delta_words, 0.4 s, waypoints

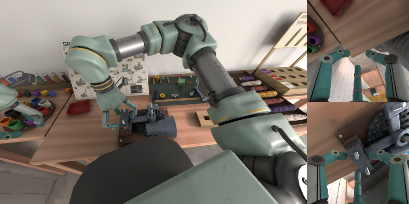R -125 345 231, 14 99 -7, 61 -14 -78, 57, tips 0 -36 138, 33 19 141, -31 18 138. L -385 281 164, -1 100 1, 99 1 11, 45, tips 0 30 146, 27 -15 147, -26 -16 146. Base. Head -22 47. Camera 429, 0 73 68, 100 0 0

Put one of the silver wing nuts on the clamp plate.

R up 8 open 1t500499501i500500498m500500500 L right 0 tipaway 0 open 1t500500500i500500500m500500500 B500500500
